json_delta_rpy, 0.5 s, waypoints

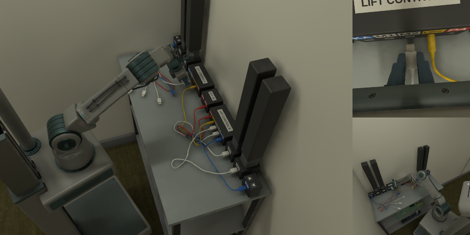R 710 96 45, 40 -14 -91, -32 -95 1, 17. Base. Camera -1 -788 1168, 37 50 -78, 81 -59 0

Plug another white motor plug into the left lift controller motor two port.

{"arm": {"position": {"x": 16.5, "y": -5.9, "z": -6.9}, "rotation": {"roll": -0.1, "pitch": -0.1, "yaw": 0.2}, "grip": 0.00}}
